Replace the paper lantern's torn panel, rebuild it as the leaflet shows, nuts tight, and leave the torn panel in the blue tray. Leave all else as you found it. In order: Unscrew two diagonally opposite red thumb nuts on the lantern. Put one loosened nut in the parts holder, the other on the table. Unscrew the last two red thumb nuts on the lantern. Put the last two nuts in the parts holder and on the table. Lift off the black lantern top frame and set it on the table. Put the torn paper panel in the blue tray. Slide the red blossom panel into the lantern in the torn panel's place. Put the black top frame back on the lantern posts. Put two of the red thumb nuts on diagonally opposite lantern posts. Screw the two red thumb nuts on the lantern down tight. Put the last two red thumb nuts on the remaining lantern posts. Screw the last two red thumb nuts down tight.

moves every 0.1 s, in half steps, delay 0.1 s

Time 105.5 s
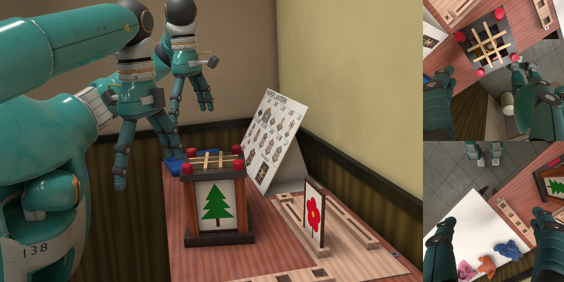C516 R468554413501600499549500587126t500425646i512574647m488574647e431509349 L482548487500600500451500413126t500575645i512426647m488426647e465518554

hold
R500504500 L500502500
Re496494501 L502504499e495488504
Re492486502 Le487472506
R500500500e487476504 Le481460508
R500506500501500502500e485478505 Le483460507
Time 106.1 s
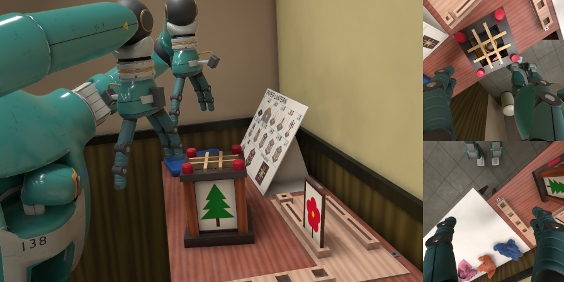C516 R468554413501600499549500587126t500425646i512574647m488574647e429506350 L482548487500600501451500413126t500575645i512426647m488426647e463513555

R500502500e483476507 L500500500e483462507
R500500500e483478507 Le485466505
R500500500e487486506 L500500500
L500500500
R500500500
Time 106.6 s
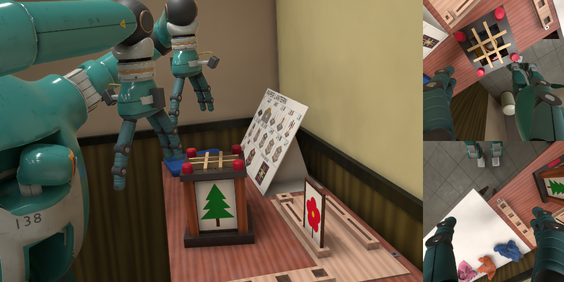C516 R468553413500600499549500587126t500425646i512574647m488574647e426501352 L482548487500600500451500413126t500575645i512426647m488426647e459505557

hold
R500496500499500498500
hold
hold
hold
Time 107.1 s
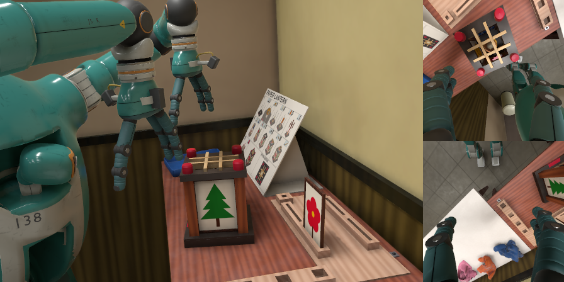C516 R468554413500600499549500587126t500425646i512574647m488574647e426501351 L482548487500600500451500413126t500575645i512426647m488426647e459505556

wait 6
L501500502
hold
L503500503500502500500
L506498505
L506498505498502499500
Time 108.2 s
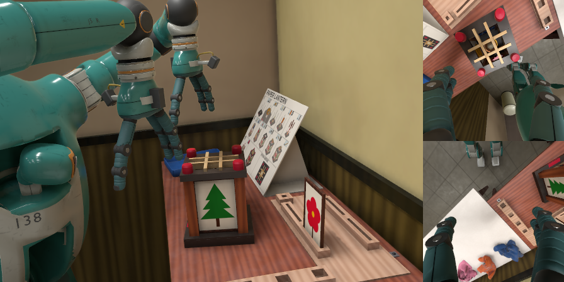C516 R468554413501600499549500587126t500425646i512574647m488574647e426501351 L482548487500600500450500413126t500575645i512426647m488426647e459506557

L506500505
L506500507498504499500
L509498508
L511498507498504499500e498508507
L511500507498504499500e500514508
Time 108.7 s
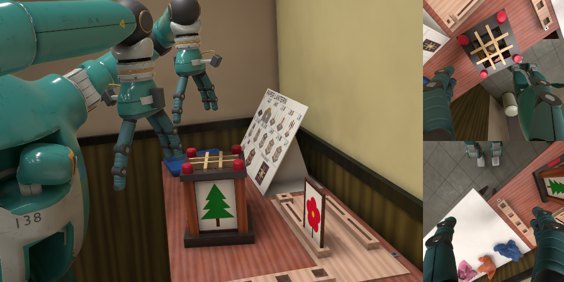C516 R468554413501600499549500587126t500425646i512574647m488574647e426501351 L484548489501600498447499415126t500575645i512426647m488426647e458507558

L511500509496506499500
L511500509496506499500
L511504509496506501500
L513504509496506499500e500514506
L515504508494508500500e502522508
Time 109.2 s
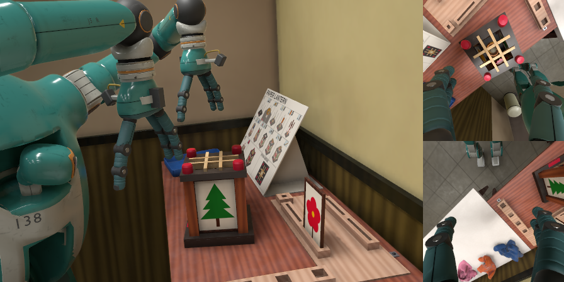C516 R468554413501600499549500587126t500425646i512574647m488574647e426501351 L488549491501600494443496418126t500575645i512426647m488426647e457510560

L517504508494508500500e502522508
L516506506494510500500e502518506
L516506504494510500500e502520506
L515508502492512500500e504522505
L515510502492512500500e506526505
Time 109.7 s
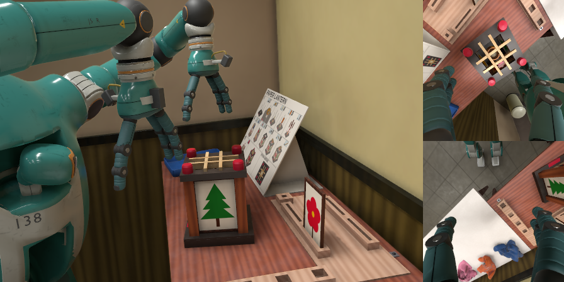C516 R468554413500600499549500587126t500425646i512574647m488574647e426502351 L492550492499599488436490424126t500575645i512426647m488426647e457516562

L516508499492514500500e511526501
L517512495492516502500e514524498
L518512490490516501500e515526495
L517514489490518501500e517528495
L516514485492520500500e519528494
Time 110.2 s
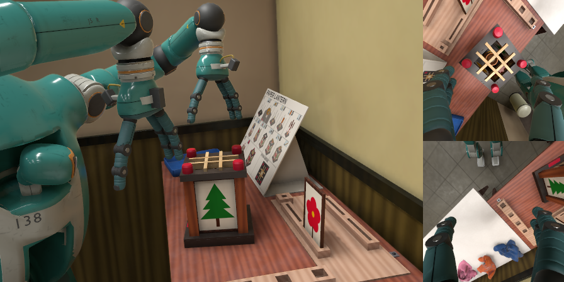C516 R468554413500600499549500587126t500425646i512574647m488574647e426501351 L496553491496598480425484435126t500575645i512426647m488426647e461523561

L517510480491520498500e522522489
L516514476492520500500e527524486
Re502504499 L517512472492522500500e528526483
Re500502500 L516510470492524500500e530522481
L515510466493526498500e531516476
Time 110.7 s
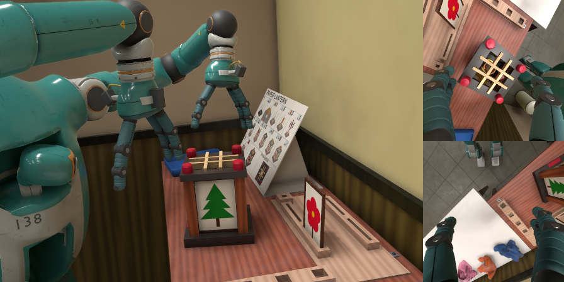C516 R468553413501600499549500587126t500425646i512574647m488574647e426502351 L501556484491596474414479453126t500575645i512426647m488426647e468528557

L514510462493526498500e531516476
L513508461493528498500e533512471
L511506459495528497500e533506469
L510506457497528497500e531502470
L510502457497528497500e530496468
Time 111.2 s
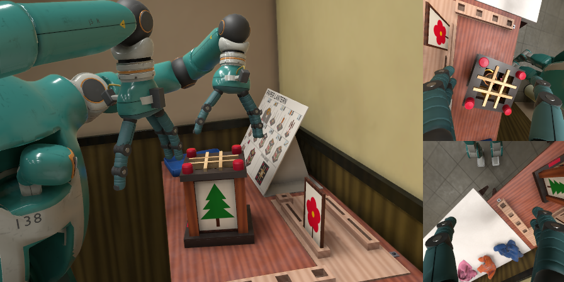C516 R468554413501600499549500587126t500425646i512574647m488574647e426502351 L504558474486595472405479478126t500575645i512426647m488426647e477531549

L508500458499528496500e531494466
L506498457500528494500e531492464
L505496459500528494500e527486465
L505492461500526494500e523480466
L504496463502526493500e523480464
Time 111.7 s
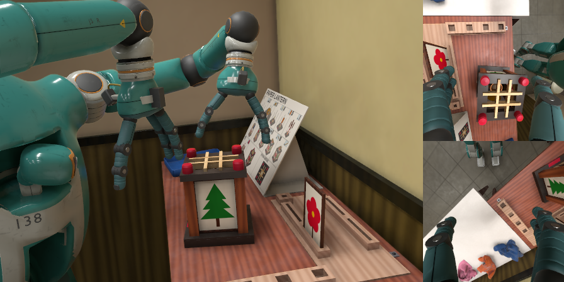C516 R468553413501600499549500587126t500425646i512574647m488574647e426502351 L506557463483596476401483503126t500575645i512426647m488426647e485528539

L504494463504526493500e521476465
L504492465504524493500e519472465
L505490469503522491500e516472468
L504488472505522490500e514470469
L503486476506522492500e511466467
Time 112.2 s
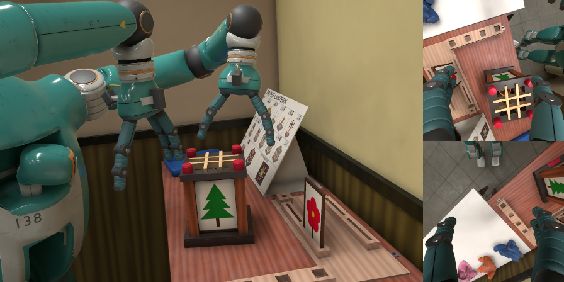C516 R468554413501600499549500587126t500425646i512574647m488574647e426502351 L507555454486598484404490525126t500575645i512426647m488426647e490521530

L504486478506520492500e508470472
L504486480506518492500e507470473
L503490482506516492500e505472475
L504486486505514490500e502468479
L505488488506514492500e501472481
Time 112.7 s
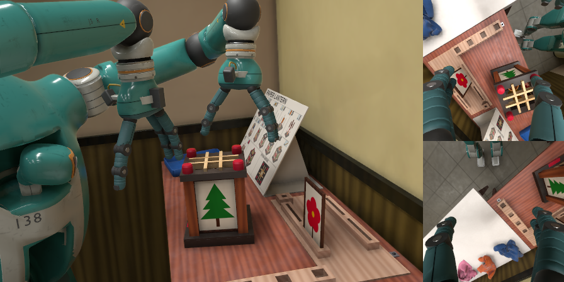C516 R468554413500600499549500587126t500425646i512574647m488574647e426502351 L508552449491599492408495540126t500575645i512426647m488426647e491512523

L505486490506512492500e499470482
L503486491506510492500e499476484
L504490493507510494500e500480485
L505488494505508494500e498480488
L503488497505506494500e497478488
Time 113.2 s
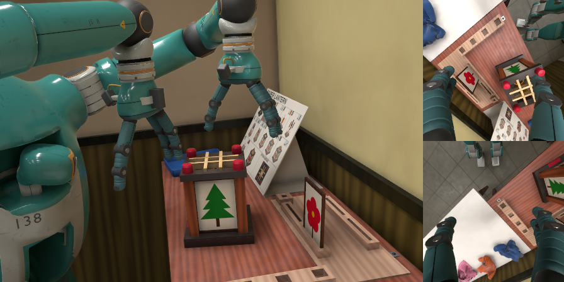C516 R468554413500600499549500587126t500425646i512574647m488574647e426502351 L510548447497600497413499549126t500575645i512426647m488426647e491506518

L501490498503506497500e496482493
L501494498503504497500e498490494
L503496497501504498500e498490494
L504498499501502498500e499494496
hold
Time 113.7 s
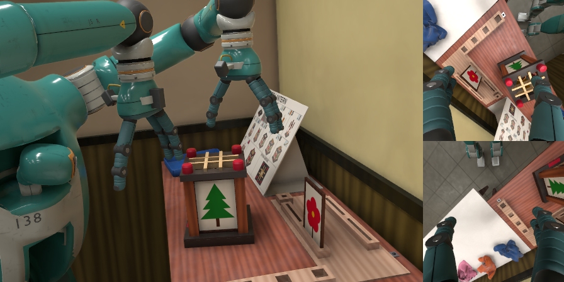C516 R468554413501600499549500587126t500425646i512574647m488574647e426502351 L510547447500600500415500552126t500575645i512426647m488426647e490503517

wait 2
L500500500
hold
B500500501
B501501508
B502503519
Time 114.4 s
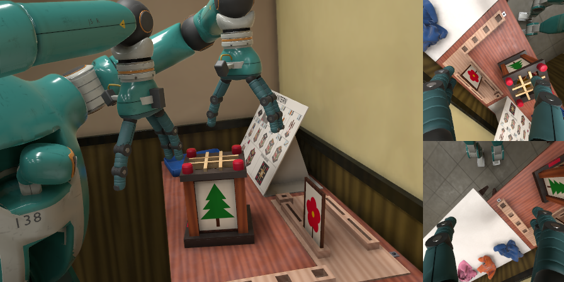C516 R468554413501600499549500587126t500425646i512574647m488574647e427502352 L510547447500600500414500552126t500575645i512426647m488426647e490503518

B503506531
B504508541
B506510552
B507511561
B507512568
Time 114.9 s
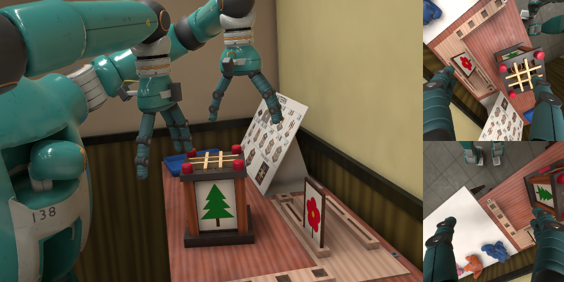C516 R476554428501600499536500593126t500425646i512574647m488574647e446502363 L512547468500600500408500538126t500575645i512426647m488426647e481503538

L500500500 B507513573
B507514576
B507515578
B508515579
B508514578
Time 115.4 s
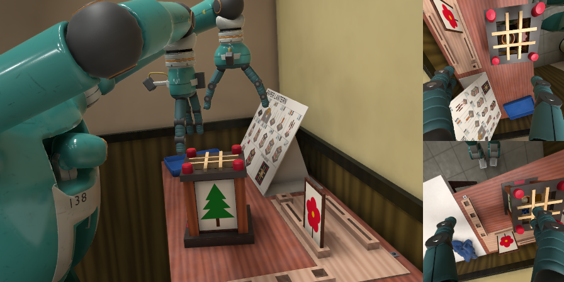C516 R484554460501600500509500600126t500425646i512574647m488574647e474502390 L508547509500600500401500511126t500575645i512426647m488426647e458503567

B507513573
B507513568
B506511561
B505509552
B504508542
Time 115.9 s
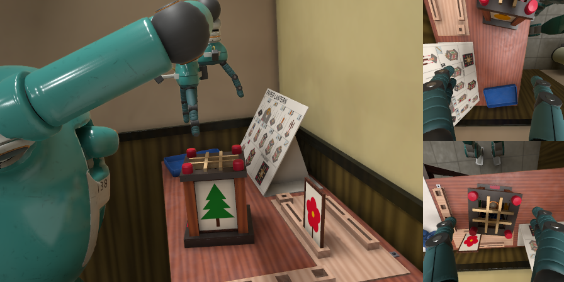C516 R483554491501600500483501599126t500425646i512574647m488574647e490502418 L494547544500600500401500486126t500575645i512426647m488426647e432503586

B503506531
B502503519
B501501508
hold
hold
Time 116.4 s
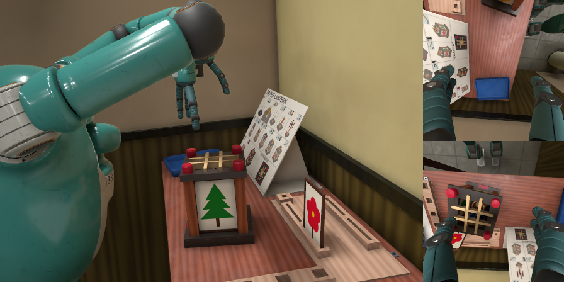C516 R481554500501600500475500597126t500425646i512574647m488574647e493502427 L487547554500600500403500478126t500575645i512426647m488426647e424503590

hold
hold
R499500496500512500500t500504500i500496500m500496500 L502500493t500496500i500504500m500504500
R500500492500526500500t500512500i500488500m500488500 L506500484t500488500i500512500m500512500
R499500484500546500500 L512500469t500488500i500512500m500512500
